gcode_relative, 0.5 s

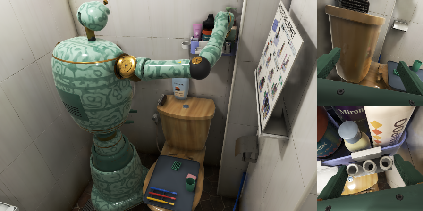R 515 -501 747, 57 16 -80, 28 -96 0, 85. L 262 5 236, 46 -89 0, -89 -46 -2, 106. Base. Camera -608 -885 1228, 64 49 -60, 56 -83 -7

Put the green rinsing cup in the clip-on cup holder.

T1 G91 G1 X-34.1 Y-5.5 Z29.7 A0.7 B2.1 C-0.7 S84.8
